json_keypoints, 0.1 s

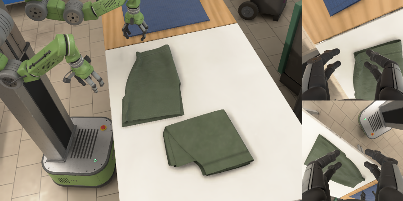R 342 -154 165, 10 15 -98, -83 55 0, 61, tips 18 -38 147, 18 38 147, -18 38 147, -18 -38 147. L 471 251 109, -11 2 -99, 99 -12 -11, 64, tips 18 40 147, 18 -39 147, -18 -40 147, -18 40 147. Base. Camera 808 -1020 1064, -16 64 -75, 99 10 -13
{"right": {"points": [330.4, -172.3, 283.3, 375.6, -176.5, 165.1, 308.2, -132.0, 165.3], "thumb": [18.4, -38.2, 146.6], "index": [18.4, 38.5, 146.7], "middle": [-18.4, 38.4, 146.6], "ring": [-18.4, -38.4, 146.7]}, "left": {"points": [483.8, 249.2, 228.6, 512.2, 245.9, 104.8, 429.5, 256.3, 113.9], "thumb": [18.2, 40.4, 146.9], "index": [18.4, -39.5, 146.7], "middle": [-18.4, -39.5, 147.0], "ring": [-18.4, 39.8, 146.6]}, "base": [0.0, 0.0, 0.000]}

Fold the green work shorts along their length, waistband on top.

{"right": {"points": [330.5, -171.3, 283.4, 375.4, -175.5, 165.2, 308.5, -131.3, 165.4], "thumb": [18.4, -38.0, 146.6], "index": [18.4, 38.8, 146.7], "middle": [-18.4, 38.7, 146.6], "ring": [-18.4, -38.7, 146.7]}, "left": {"points": [483.8, 250.2, 228.5, 512.4, 246.6, 104.6, 429.4, 257.1, 113.8], "index": [18.4, -39.8, 146.7], "middle": [-18.4, -39.8, 147.0], "ring": [-18.4, 40.4, 146.7]}, "base": [-7.5, 58.0, -0.095]}
